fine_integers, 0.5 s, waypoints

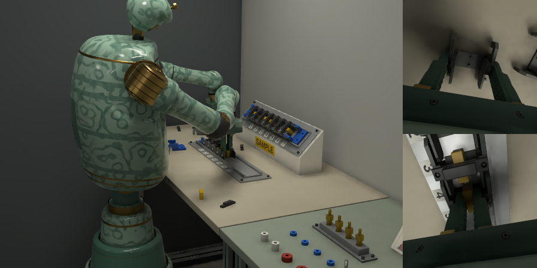R 395 151 36, 0 0 -100, 98 20 0, 11. L 481 600 24, 21 11 -97, 45 -89 0, 57. Base. Camera -117 -1941 727, 19 94 -28, 98 -19 0
39476,15102,3598,19913,24293,87,1080,48066,59970,2401,-29780,-7049,-3608,5726,0,0,0

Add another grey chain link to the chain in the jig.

39447,15026,6030,19922,24284,161,2580,47500,59662,4922,-29818,-7070,-3606,4713,1,0,0
